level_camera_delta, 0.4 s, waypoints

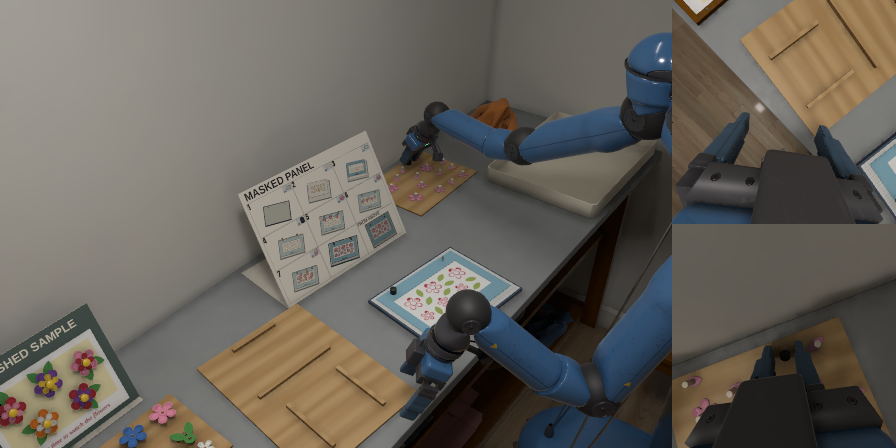R 183 1079 1829, -31 87 40, 79 0 61, 30. L 93 985 825, -42 91 4, 8 0 100, 94. Base. Camera 1107, -3 59 81, 100 4 0

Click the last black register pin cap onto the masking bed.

R500501500500499500470 L501499500500500499500 B500500500
